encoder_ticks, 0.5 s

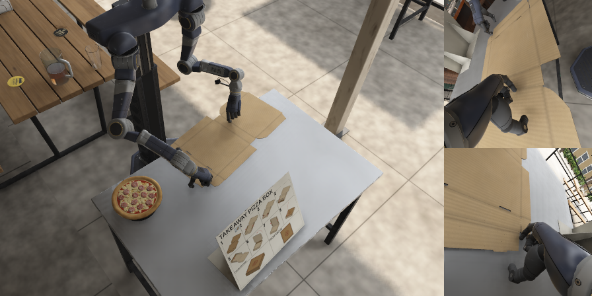R joints 51 47 -77 62 68 -57 -64, 547 -256 862, 7 -18 -98, 46 88 -13, 40, tips 15 9 116, 15 84 117, 6 43 75, -10 40 66, -22 39 60. L joints 5 -3 7 99 28 -83 -81, 383 192 863, 7 17 -98, -41 90 13, 40, tips 15 -9 116, 15 -85 116, 6 -44 74, -10 -40 66, -21 -39 60. Torso joints 710. Base. Camera 1205 -976 2389, -37 49 -79, 77 64 4
2627,2582,1171,2753,2826,1396,1322,40,15,9,116,15,84,117,6,43,75,-10,40,66,-22,39,60,2107,2011,2127,3177,2369,1105,1127,40,15,-9,116,15,-85,116,6,-44,74,-10,-40,66,-21,-39,60,710,0,0,2048

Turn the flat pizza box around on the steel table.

2659,2577,1139,2794,2818,1389,1341,40,14,10,116,15,84,117,6,43,75,-10,40,67,-22,39,60,2120,2056,2142,3136,2359,1089,1106,40,15,-9,116,15,-84,117,6,-44,74,-10,-40,66,-22,-39,60,709,0,0,2048
